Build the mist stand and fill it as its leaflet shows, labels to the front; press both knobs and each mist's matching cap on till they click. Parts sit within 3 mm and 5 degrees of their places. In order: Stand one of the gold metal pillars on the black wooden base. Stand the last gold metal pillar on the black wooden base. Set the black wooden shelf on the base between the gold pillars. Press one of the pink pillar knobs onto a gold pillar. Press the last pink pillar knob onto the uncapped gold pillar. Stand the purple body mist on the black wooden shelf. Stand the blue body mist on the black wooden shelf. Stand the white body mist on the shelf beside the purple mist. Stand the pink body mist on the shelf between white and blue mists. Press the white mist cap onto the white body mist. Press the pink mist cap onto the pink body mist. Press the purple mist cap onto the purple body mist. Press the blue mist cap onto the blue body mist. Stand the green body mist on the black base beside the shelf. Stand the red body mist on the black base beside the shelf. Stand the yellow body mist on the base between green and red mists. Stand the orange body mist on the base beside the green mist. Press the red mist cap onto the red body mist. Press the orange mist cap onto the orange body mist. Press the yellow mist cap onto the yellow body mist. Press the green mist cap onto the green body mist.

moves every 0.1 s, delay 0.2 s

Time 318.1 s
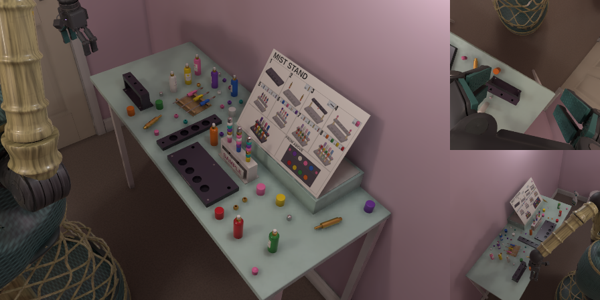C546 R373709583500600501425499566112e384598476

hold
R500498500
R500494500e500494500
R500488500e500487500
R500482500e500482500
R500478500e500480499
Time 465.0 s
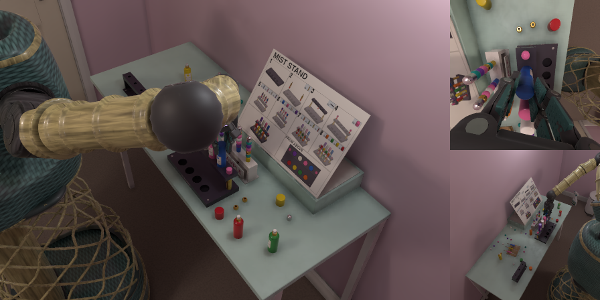C546 R498736485497599513403501475027e485615377

R499501500500500500508
hold
hold
R500497501500501500500
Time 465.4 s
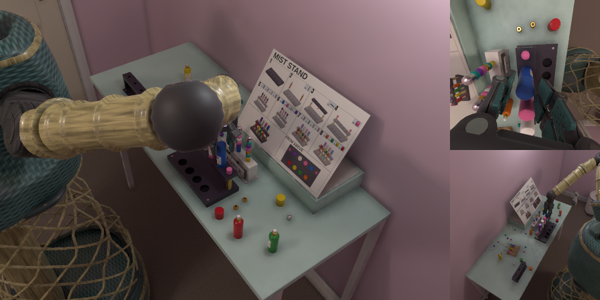C546 R498736485497599513403500475039e485615378

R500488501500506500500
R500480500500512500500
R500482498500520500500e489487497
R501488498499526500500e491485502
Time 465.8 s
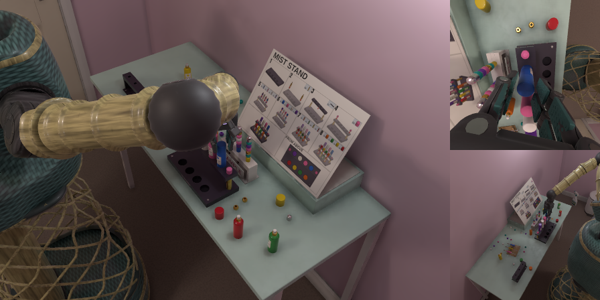C546 R498733485498599513402500482036e484613377

R504493497499528500500e491483505
R505494495499529500504e490482506
R505493492499529500500e489482505
R505494490499529500500e489484504
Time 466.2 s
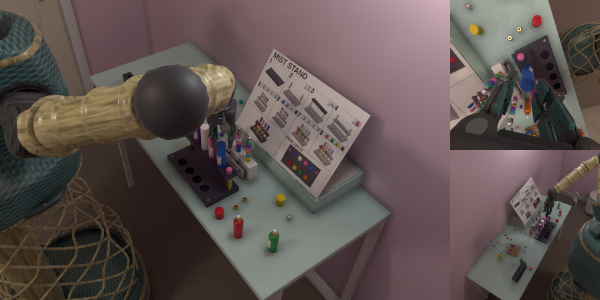C546 R499728484503599512402500521036e480607377

R507495488499529500500e489485503
R510497487499529500500e490486503
R511498484499529500500e490487503
R511499483499528500500e490487503
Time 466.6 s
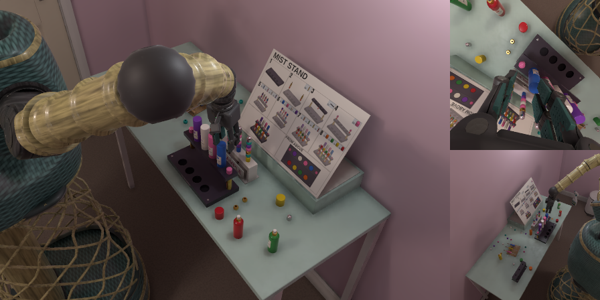C546 R502725479507599509421500561040e475600378

R511499483499528500503e491487504
R511499484499529500503e492487506
R512499484499529500503
R511500483500529501497
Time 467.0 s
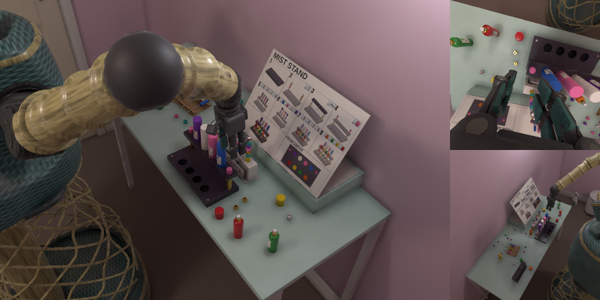C546 R507725472509599505454500589043e471595379

R511500483500528501500e493490505
R512499482499528500500e494491505
R513499481499529501500e494491505
R513500480500529501500e494491505
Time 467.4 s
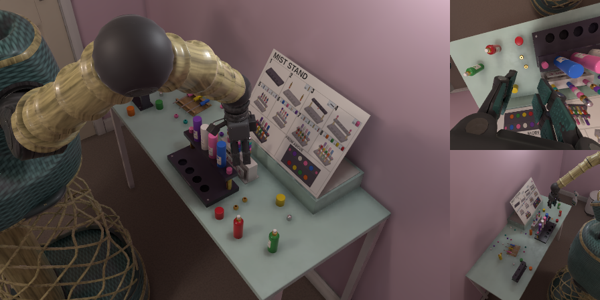C546 R512725464509600501496500600040e467590382

R514500479500528500500e494493504
R515501477500529500505e496494504
R515502477500529501500e497495504
R515504478500528501497e499496505
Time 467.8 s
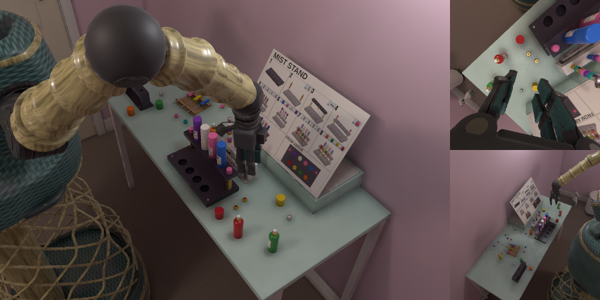C546 R518725455507600497540500592040e465587383

R515506478500528501500e501498505
R515509477501529501500e503499505
R515513477501529500500e506501506
R515519477501528500503e510505506
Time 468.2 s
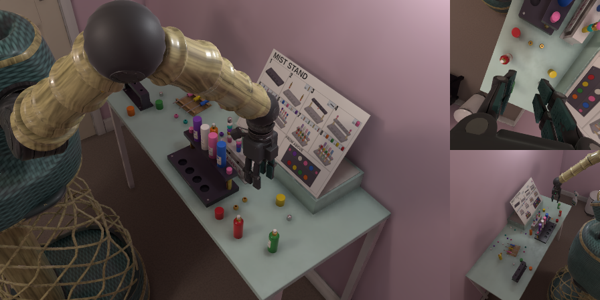C546 R525728444503600496575500566042e464585385

R515529478502527500500e516511507
R513537481502524500500e521516507
R508539488502515500500
R503534494502508500500
